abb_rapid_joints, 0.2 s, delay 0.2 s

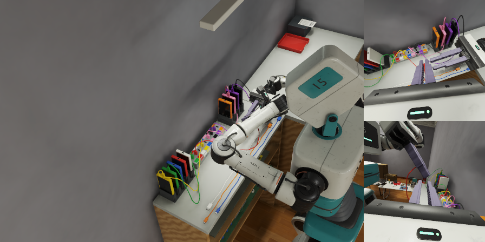R joints 61 67 -79 100 -5 57 -106, 428 -114 185, 0 100 0, 100 0 0, 19. L joints 101 4 -82 113 -116 99 95, 429 -77 215, 63 -13 -77, -19 -98 0, 6. Torso joints 354. Base. Camera -141 1035 1544, 44 -53 -72, -83 -55 -11
T_ROB_R: MoveAbsJ [60.7,66.5,-78.9,99.7,-5.4,57.2,-106.3], vmax, fine, tool0;
T_ROB_R: g_MoveTo 18.9;
T_ROB_L: MoveAbsJ [101.2,3.7,-82.1,113.4,-116.2,98.7,95.3], vmax, fine, tool0;
T_ROB_L: g_MoveTo 5.9;
Set_torso [353.7];
Set_base [0.0,0.0,0.0];

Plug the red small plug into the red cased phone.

T_ROB_L: MoveAbsJ [107.8,-1.3,-86.9,107.9,-110.5,99.4,106.7], vmax, fine, tool0;
T_ROB_L: g_MoveTo 0.0;
